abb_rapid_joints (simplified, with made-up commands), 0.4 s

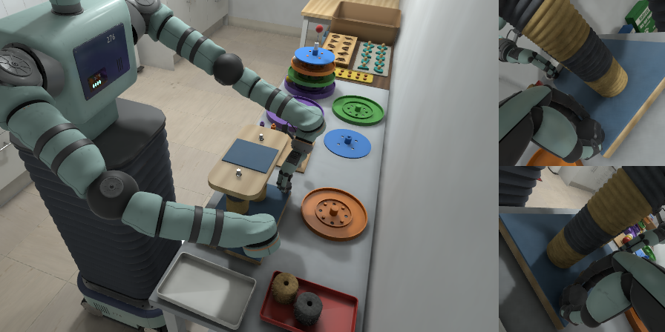R joints 61 30 -56 42 131 -88 -68, 544 -155 55, 0 0 -100, -23 97 0, 30, tips 14 18 105, 17 60 105, 3 60 105. L joints 66 11 -28 19 106 -94 -70, 566 89 56, 0 0 -100, 20 98 0, 28, tips 13 -19 104, 18 -59 105, 3 -60 105. Torso joints 316. Base. Camera 672 -655 787, -21 71 -67, 95 32 4
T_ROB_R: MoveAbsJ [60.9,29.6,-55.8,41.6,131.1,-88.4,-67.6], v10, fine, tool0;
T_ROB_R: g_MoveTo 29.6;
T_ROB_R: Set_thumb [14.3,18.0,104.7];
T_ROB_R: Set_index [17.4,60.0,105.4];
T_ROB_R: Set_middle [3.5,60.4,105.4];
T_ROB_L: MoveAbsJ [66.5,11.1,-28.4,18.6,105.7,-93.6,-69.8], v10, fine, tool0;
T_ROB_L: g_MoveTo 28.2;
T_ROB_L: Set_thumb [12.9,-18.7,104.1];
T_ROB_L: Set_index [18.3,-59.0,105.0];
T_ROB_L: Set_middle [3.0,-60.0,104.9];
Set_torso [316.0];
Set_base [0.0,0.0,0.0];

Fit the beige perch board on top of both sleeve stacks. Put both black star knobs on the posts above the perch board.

T_ROB_R: MoveAbsJ [60.7,41.1,-53.8,52.9,136.1,-94.2,-61.3], v200, fine, tool0;
T_ROB_R: g_MoveTo 14.0;
T_ROB_R: Set_thumb [15.6,44.8,96.1];
T_ROB_R: Set_index [17.3,40.9,99.4];
T_ROB_R: Set_middle [4.4,50.2,102.3];
T_ROB_L: MoveAbsJ [59.1,23.7,-27.2,44.4,112.6,-105.0,-51.5], v300, fine, tool0;
T_ROB_L: g_MoveTo 12.5;
T_ROB_L: Set_thumb [16.3,-48.9,93.1];
T_ROB_L: Set_index [17.1,-39.6,98.9];
T_ROB_L: Set_middle [3.5,-49.0,101.6];
